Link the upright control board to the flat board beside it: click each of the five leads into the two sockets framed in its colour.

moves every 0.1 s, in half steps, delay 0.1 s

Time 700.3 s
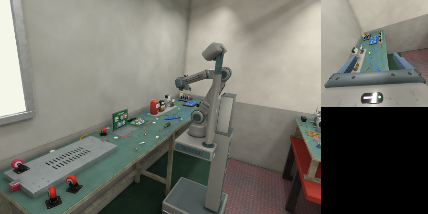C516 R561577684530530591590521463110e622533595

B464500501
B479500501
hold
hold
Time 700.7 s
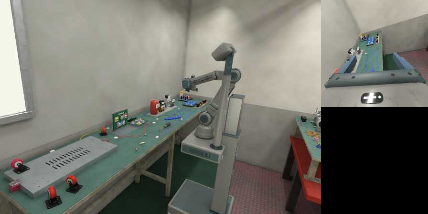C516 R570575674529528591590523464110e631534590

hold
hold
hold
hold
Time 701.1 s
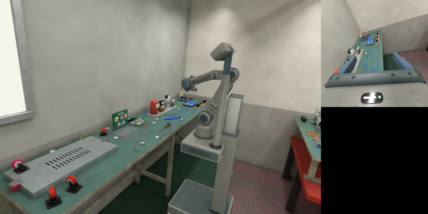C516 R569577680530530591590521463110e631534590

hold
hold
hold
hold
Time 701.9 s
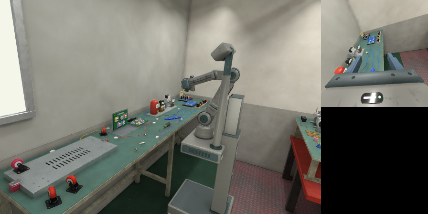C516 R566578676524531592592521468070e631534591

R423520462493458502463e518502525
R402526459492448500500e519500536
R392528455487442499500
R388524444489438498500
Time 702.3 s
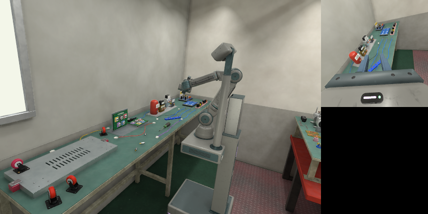C516 R547582667493536593598520500033e636535597

R390522440490436493500
R394522444491434492500
R397522449491432492500
R404524451492430490500
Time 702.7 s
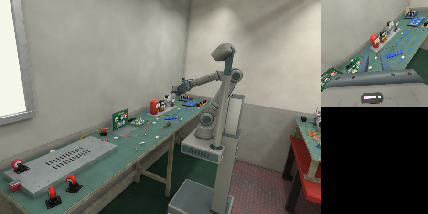C516 R525586654455544578589516542033e637535603

R412526457495430490500
R416530464495432490500
R422538472498432490500
R433544479500434492500e454482536
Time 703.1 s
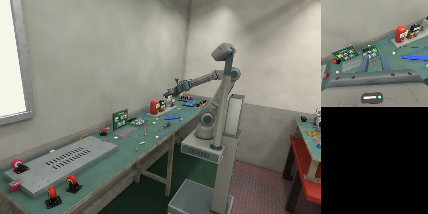C516 R507592646428550548561512578033e634533609

R453542487500446494500
R471536493500460494500e459486525
R481532494500470494500e466490537
R484532494501472496500e475496563
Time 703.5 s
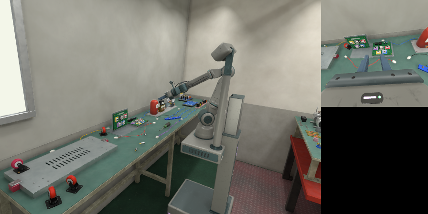C516 R499600643419554524534509594033e627530615

R484532494500472497500e478504586
R485538492500470497500e478510599
R487542488501470496500e473514597
R488544486501470496500e467518589
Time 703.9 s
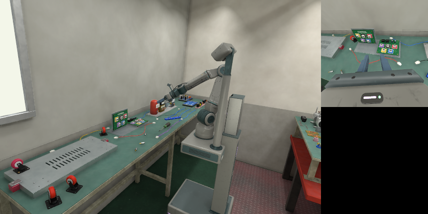C516 R496607640417555507514508599033e624533635

R489544485501470496500e464518581
R492556476504460496500e456528593
R494574462504448496500
R502588445504440493500
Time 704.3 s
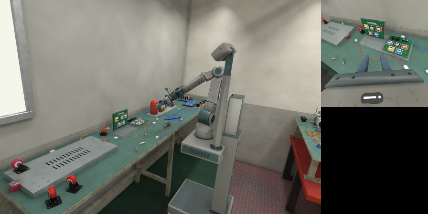C516 R494619635420558485486506599033e619541657

R511592432505436494500
R522588420507432495500
R533580408507432495500e406524544
R535572405508434497500e396508516
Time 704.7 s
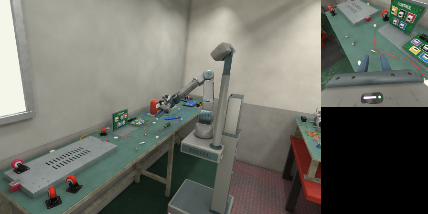C516 R497637621437562453443503582033e604550673

R532564402510436498500e388502501
R526556421507444498500e394504495
R519550450504456498500e405506492
R511540470503470500500e423510495
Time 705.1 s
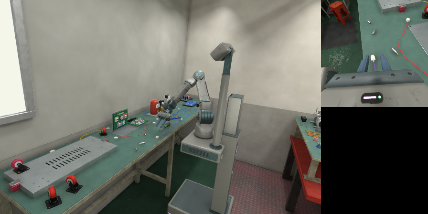C516 R502649604460566436415500553033e585551673

R505530486501482499500
R501520496
R503512500500498500500
R503506500
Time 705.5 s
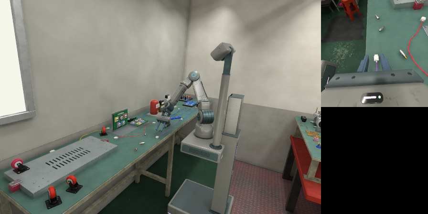C516 R502654602466566433411501546033e578553673

hold
hold
hold
hold
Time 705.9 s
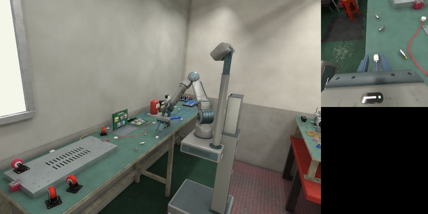C516 R502654602466567434411500546033e578553673

hold
hold
hold
R504500498
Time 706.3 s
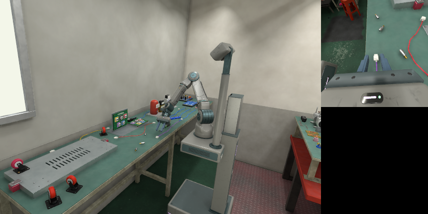C516 R502654602466567434411500546033e578553673

R504500498
hold
R504502498
hold
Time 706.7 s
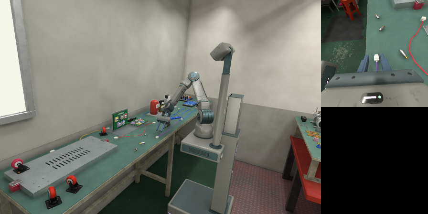C516 R502654602466567434411500546033e578553674

hold
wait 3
R501504499
R498508496
R494520495
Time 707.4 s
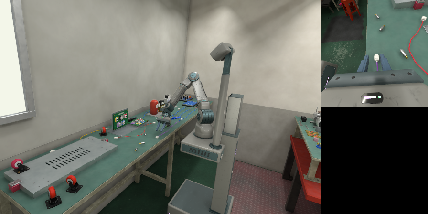C516 R502655602466567434411500546033e577554674

R491530492
R490538491
R492538490e457534515
R497534494e466528510
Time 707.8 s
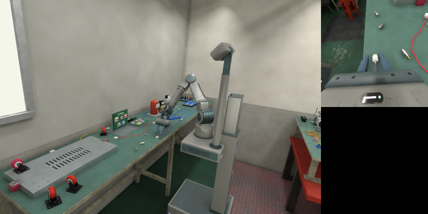C516 R500662600466566433411501546033e571561678

R500526497
R501516499
R501510501
hold
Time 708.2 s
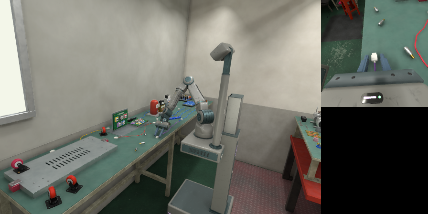C516 R500666600466566434411500546033e568564680

hold
R503500500500500500467
hold
hold
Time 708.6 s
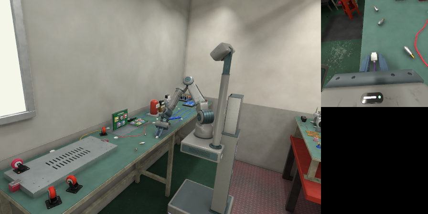C516 R500666600466567434411500546018e568564680

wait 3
R503498500
R504494501
R506480505
R506466508
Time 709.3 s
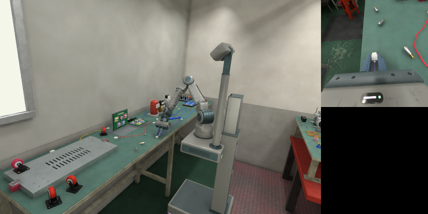C516 R500664600466567434411500546018e570562679

R509446514
R511430518
R512418522
R512412525
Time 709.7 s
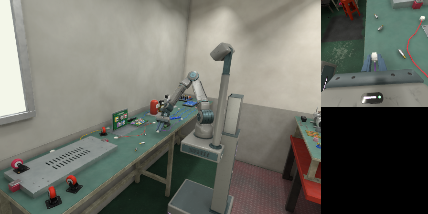C516 R502650604466567434411500546018e580548668

R511408526499502501500
R513408528
R509408532499506501500e546450417
R503408541497512503500e541458416
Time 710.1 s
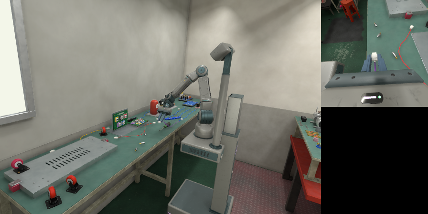C516 R503632610464567435412500548018e593534649

R495410553495524506500e537468420
R489412566492534506500e537480433
R482414579490542508500e541490459
R477418587492548509500e546498482
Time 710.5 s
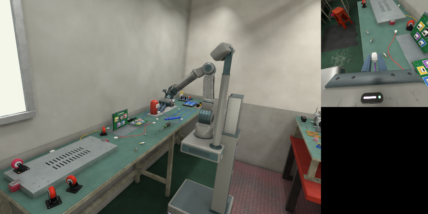C516 R500614621449563442425500566018e602529633

R469424593492552509500e538500491
R458434597492552509500
R438452595493552507500
R425466586496550507500e464492478
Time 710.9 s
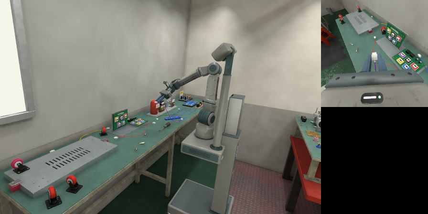C516 R491600640428557461453501588018e607529631

R424482563497542506500e448492480
R430492547500536506500e447496490
R432498538502532504500e457502518
R428502537500532503500e466514555
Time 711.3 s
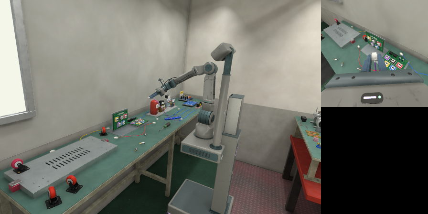C516 R475597651418554482478501598018e598528631

R422506538501532501500e459520571
R419516532501534501500e440520554
R422528518500534500500e425514523
R432544492500534497500
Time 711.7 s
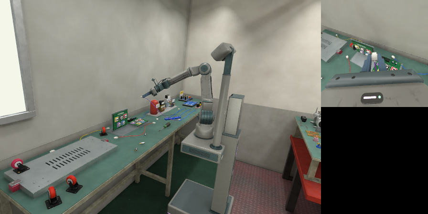C516 R458599657415553501502501600018e589532642

R442556463501530496500
R455568437504528496500
R462578420503526494500e412544552
R466582412501524493500e400562565
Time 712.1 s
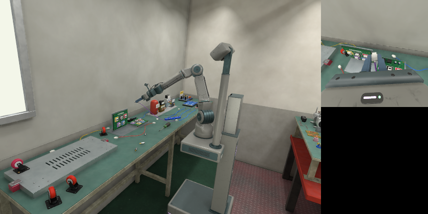C516 R447612648418555518522501597018e573536646

R465584419500522492500e387576565
R464584427497520492500e379586552
R463584431497520492500e376598538
R468576441497516492500e386594521
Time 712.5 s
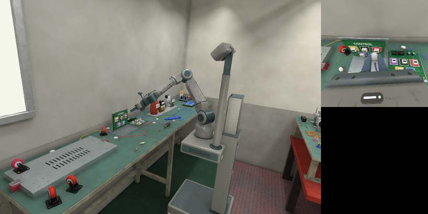C516 R439629631426560529537500593018e551552656

R475560456497512494500e408584511
R480546466497508497500e423594525
R482542467497508497500e423636546
R480542474498506496500e423668552
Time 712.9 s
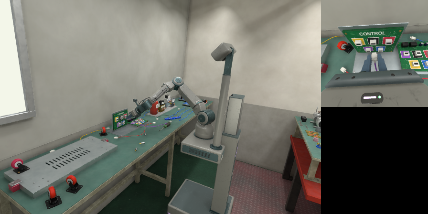C516 R434640621430563534544500590018e535573663

R484534485499504499500e433690544
R493520499e452668526
R499510504499502501500e471602506
R501500501e483536492
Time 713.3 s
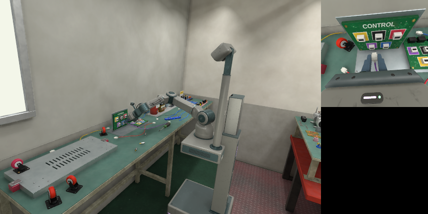C516 R432646621433565534546501589018e528604672

hold
hold
hold
hold
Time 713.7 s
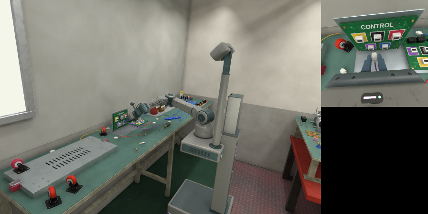C516 R432645620432565535546501589018e526604671

hold
R502500507
R502502510
hold
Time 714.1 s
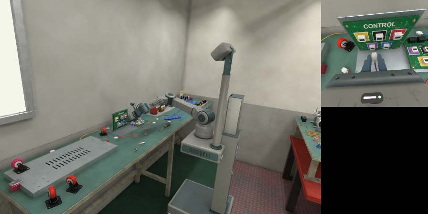C516 R432645619432565535546501589018e527604671

hold
hold
hold
hold
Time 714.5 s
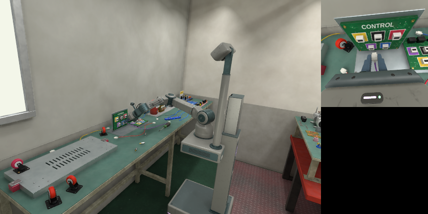C516 R432645621432565535546501589018e527604671

hold
R504498496
R504492498
R505484507
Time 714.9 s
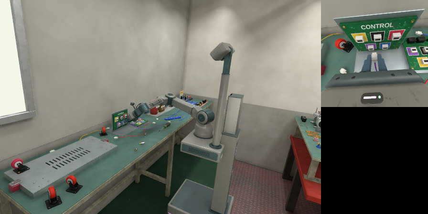C516 R432645620432565535546501589018e526604671

R505476521500498500500
R506466529e520474513
R509456535500496503500e526466516
R512446541500496503500e533462520
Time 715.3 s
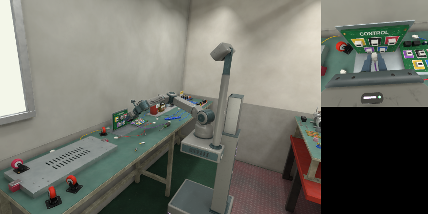C516 R432638625431564534545501589018e531598674

R515438543501494501500e539458522
R519428544501494501500e548448522
R526420543500492503500e558442523
R533412547500492503500e567438521
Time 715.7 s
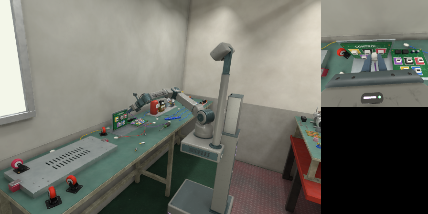C516 R436624634429563531540501591018e542587679

R538408548500490503500e576436518
R542406543503488503500e581432512
R548404536502488504500e584432506
R555404529500488503500e588432499
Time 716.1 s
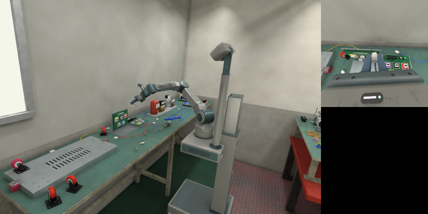C516 R444604643426562526533500594018e560571682

R559408521500486503500e590434490
R561410513502486504500e591434480
R561416504502486504500e591436472
R562422494500484503500e586442465
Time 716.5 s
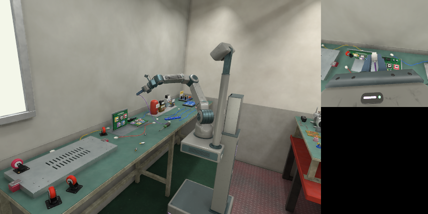C516 R456586646422560519523500597018e581556678

R562430483500484503500e582446458
R560440473502484504500e577450451
R555450464500484506500e570454444
R550464454500484506500e562458441
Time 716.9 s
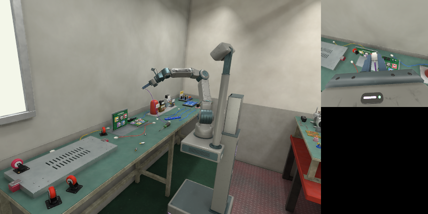C516 R467573641419558510512500599018e600545667

R546482444500482506500e552458434
R534510436500482506500e539456422
R514544440500486506500e517452407
R495576461500492508500e487452401
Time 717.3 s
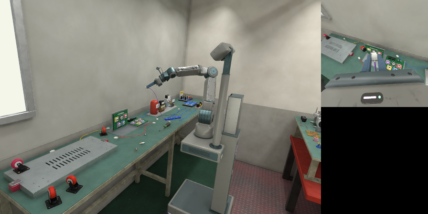C516 R474575629416555500500499600018e610536651

R484592488500498508500e462458408
R485586508500502506500e449466413
R491564516
R499540518499502501500
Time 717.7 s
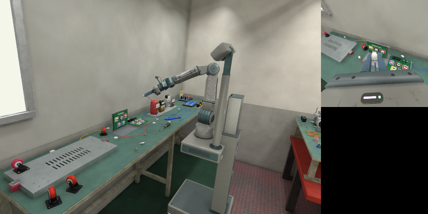C516 R470591627414551501500498600018e604529633

R501524520
R501520523499502501500e466486428
R499516516e467488432
R499516507500502500500e466492442
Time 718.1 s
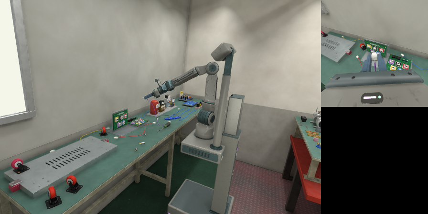C516 R469596631414551501501499600018e600526621

R499512504e470496462
R500516508500502500500e470498467
R501520514499502501500
R500524521500504503500
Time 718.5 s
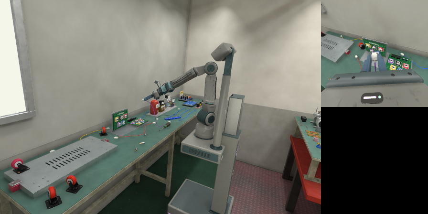C516 R469600631414551502502500600018e595526616

R498526526500504503500
R498530526501504501500
R498534526500506500500
R498536528499506501500
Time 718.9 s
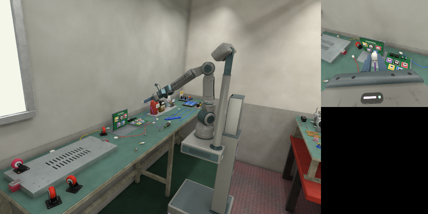C516 R468607635413550505505500600018e589526613

R500534533500508503500
R500532533e462504495
R501528528501506501500e467504500
R504524528499506501500
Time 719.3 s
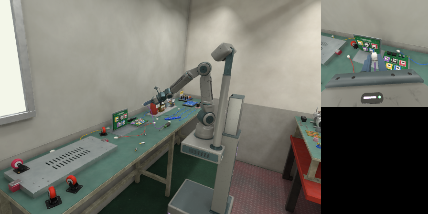C516 R468613640413549509510500600018e582527612

R502518518
R502510513500502500500
R502504510
hold
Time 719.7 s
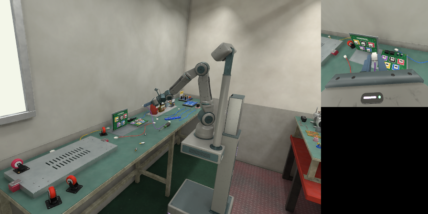C516 R468616642413549510512500599018e580527612

hold
hold
hold
hold
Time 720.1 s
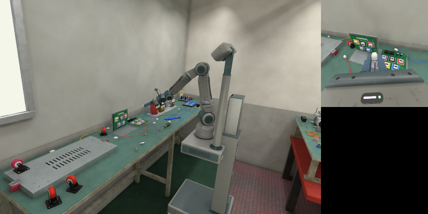C516 R468616642413549510512500599018e580527612

R500502506
hold
R500500506
hold
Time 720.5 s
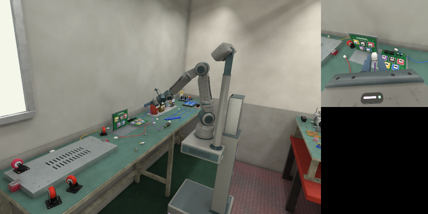C516 R468616643413549510512500599018e579527612

hold
hold
hold
hold
